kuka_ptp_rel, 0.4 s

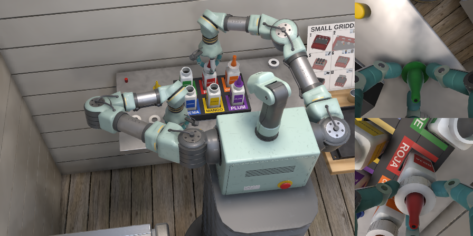R joints 108 -7 -112 63 -92 97 -149, 532 81 158, -2 -4 -100, 100 6 -2, 41, tips 0 -27 146, 24 17 145, -25 12 145. L joints 77 58 -92 139 -138 105 -143, 328 243 27, 0 0 -100, -98 19 0, 35, tips 0 25 147, 22 -13 146, -22 -13 146. Torso joints 394. Base. Camera -661 318 1497, 58 -5 -81, -11 -99 -2

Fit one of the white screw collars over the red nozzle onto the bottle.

R: PTP_REL {A1 -1.04, A2 0.72, A3 0.95, A4 -0.63, A5 0.38, A6 -0.30, A7 45.76}
R: GRIP(26.1)
R: SET_thumb({thumb_x 0.0, thumb_y 1.0, thumb_z 0.0})
R: SET_index({index_x -2.6, index_y 2.8, index_z -1.2})
R: SET_middle({middle_x -2.9, middle_y -1.2, middle_z 3.6})
L: PTP_REL {A1 0.01, A2 -0.05, A3 0.00, A4 -0.12, A5 0.05, A6 -0.01, A7 -0.07}
L: GRIP(34.9)
